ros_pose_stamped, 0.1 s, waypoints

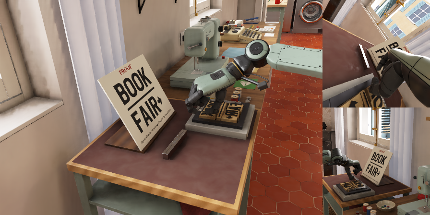R 682 -140 65, 34 -8 -94, 85 45 27, 14, tips 22 33 129, 23 80 131, 8 52 90, -13 49 80. Base. Camera 633 657 484, 20 -88 -44, -98 -19 -6
pose: {position: {x: 0.6825, y: -0.1395, z: 0.0648}, orientation: {x: 0.521, y: 0.835, z: 0.056, w: 0.168}}
gripper: {position: 0.0144}
thumb: {thumb_x: 0.0223, thumb_y: 0.0328, thumb_z: 0.1288}
index: {index_x: 0.0230, index_y: 0.0801, index_z: 0.1306}
middle: {middle_x: 0.0080, middle_y: 0.0524, middle_z: 0.0895}
ring: {ring_x: -0.0133, ring_y: 0.0485, ring_z: 0.0796}
base: {forward: 0.0000, left: 0.0000, turn_left: 0.000}

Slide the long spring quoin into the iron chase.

pose: {position: {x: 0.7000, y: -0.1125, z: 0.0648}, orientation: {x: 0.604, y: 0.776, z: 0.081, w: 0.162}}
gripper: {position: 0.0152}
thumb: {thumb_x: 0.0220, thumb_y: 0.0317, thumb_z: 0.1293}
index: {index_x: 0.0228, index_y: 0.0805, index_z: 0.1305}
middle: {middle_x: 0.0080, middle_y: 0.0527, middle_z: 0.0891}
ring: {ring_x: -0.0133, ring_y: 0.0485, ring_z: 0.0797}
base: {forward: -0.0005, left: 0.0000, turn_left: 0.000}
